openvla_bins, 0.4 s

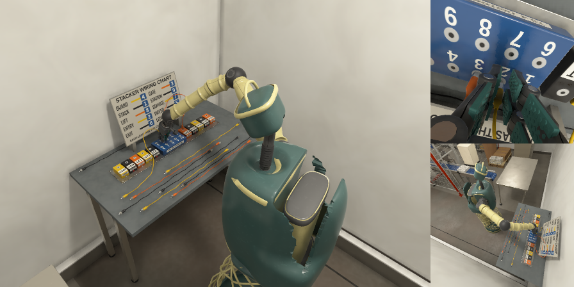R -346 -38 2072, -29 54 79, -67 47 -57, 14. Base. Camera 2212, 1 -78 -63

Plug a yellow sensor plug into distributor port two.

127 129 129 111 140 114 0 128 128 128
